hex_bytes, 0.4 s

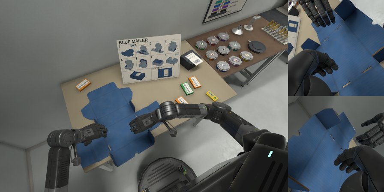R -4 787 267, -18 95 27, -87 -2 -49, 84, tips 15 -11 123, 21 90 125, 4 87 125, -12 88 122, -28 97 106. L -235 774 196, -12 99 5, -86 -8 -50, 83, tips 15 9 124, 21 -88 125, 4 -89 125, -13 -91 122, -28 -99 105. Base. Camera 885, 1 86 51, 100 -1 0

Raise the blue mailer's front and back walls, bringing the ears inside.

8BD75A75D7FE5557C575E8008B98057FF75680080078C80080079580080874C8285AD75587C86E99A7EA74A80075E80580186580080186D8018008AF7FE80D86C823800800800
